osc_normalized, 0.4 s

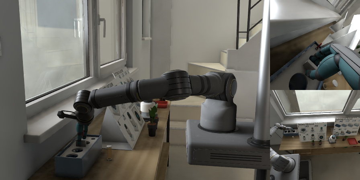R 581 77 91, 17 -2 -99, 11 -99 4, 27, tips 12 20 104, 17 59 105, 3 59 105. Base. Camera 207 1121 487, 15 -97 -18, -99 -15 0

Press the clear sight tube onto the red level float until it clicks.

[-0.013, 0.002, 0.277, 0.000, 0.000, 0.000, 0.36, 0.000, 0.000, 0.000, 0.000, 0.000, 0.000, 0.000, 0.000, 0.000, 0.000, 0.000, 0.000]
